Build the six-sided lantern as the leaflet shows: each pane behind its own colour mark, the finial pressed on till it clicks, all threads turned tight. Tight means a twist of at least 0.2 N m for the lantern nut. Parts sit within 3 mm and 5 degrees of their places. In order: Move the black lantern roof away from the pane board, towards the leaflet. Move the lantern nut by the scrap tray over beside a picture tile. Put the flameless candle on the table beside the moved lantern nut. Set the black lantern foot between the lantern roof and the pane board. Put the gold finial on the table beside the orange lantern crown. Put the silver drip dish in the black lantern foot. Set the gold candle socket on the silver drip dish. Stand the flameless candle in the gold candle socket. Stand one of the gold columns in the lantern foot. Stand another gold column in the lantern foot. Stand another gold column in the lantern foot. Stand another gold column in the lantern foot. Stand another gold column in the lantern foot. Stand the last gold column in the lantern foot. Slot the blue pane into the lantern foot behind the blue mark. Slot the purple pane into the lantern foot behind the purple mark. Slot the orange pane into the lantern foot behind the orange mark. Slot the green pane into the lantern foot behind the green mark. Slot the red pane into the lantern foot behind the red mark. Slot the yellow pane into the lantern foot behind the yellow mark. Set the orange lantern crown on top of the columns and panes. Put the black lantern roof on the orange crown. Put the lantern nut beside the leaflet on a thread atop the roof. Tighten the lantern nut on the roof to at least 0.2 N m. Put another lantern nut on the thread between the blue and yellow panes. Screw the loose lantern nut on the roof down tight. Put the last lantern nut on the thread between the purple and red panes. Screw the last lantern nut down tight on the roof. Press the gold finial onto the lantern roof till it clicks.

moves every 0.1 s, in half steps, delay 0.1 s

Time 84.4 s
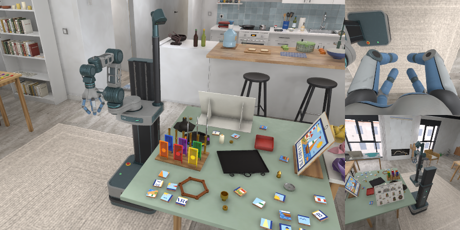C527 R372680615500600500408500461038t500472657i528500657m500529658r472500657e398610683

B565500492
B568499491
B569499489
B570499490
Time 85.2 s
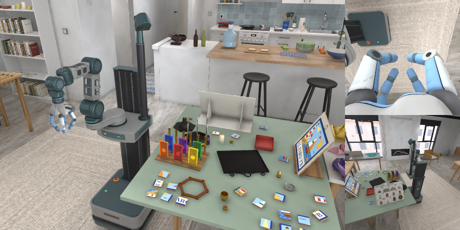C527 R344680561500600500406500467038t500472657i528500657m500529658r472500657e374610627

B565500491
B562500490
B559499490
B555500491
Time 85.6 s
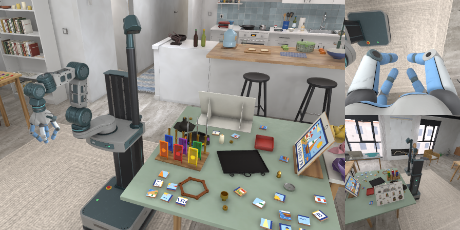C527 R330680537500600500405500469038t500472657i528500657m500529658r472500657e362610602

B550500494
B544500494
B538500493
B532500495
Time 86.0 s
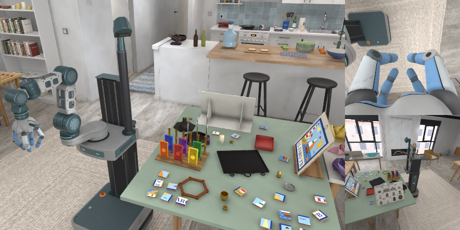C527 R320680520500600500404500471038t500472657i528500657m500529658r472500657e353610585

B526500496
B519500497
B512500498
hold
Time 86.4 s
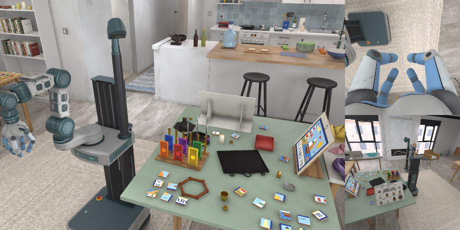C527 R316680513500600500404500472038t500472657i528500657m500529658r472500657e349610577

B502500502
B505500507
B510500513
R499502497 B515500518
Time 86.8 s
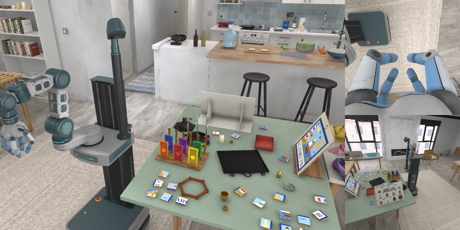C527 R316680510500600500405500470038t500472657i528500657m500529658r472500657e349610574

B520500523
B524501529
B528501534
R503500499 B532501537
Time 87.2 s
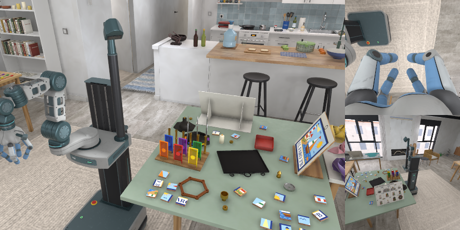C527 R321680495500600500407500462038t500472657i528500657m500529658r472500657e348610562

R501500498 B536501540
B540502546
R501500498 B544502551
B548502554
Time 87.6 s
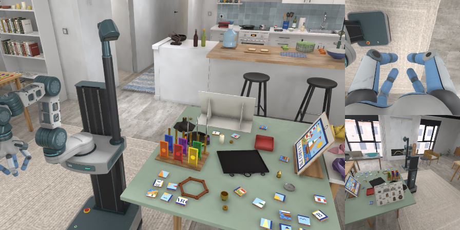C527 R331680472500600500414500450038t500472657i528500657m500529658r472500657e348610542

B551503557
B554503562
B557504565
B560504568
